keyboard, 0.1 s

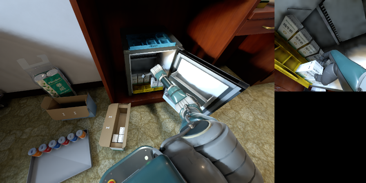R 162 640 655, 29 95 10, -18 -4 98, 33, tips 15 21 124, 25 69 125, 6 69 125, -10 43 56, -22 42 51. Base. Head -32 52. Camera 938, 0 79 61, 100 0 0

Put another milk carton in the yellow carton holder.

> d2 f2 j1 x15 thumb -1 -11 5 index 0 5 2 middle 0 6 3
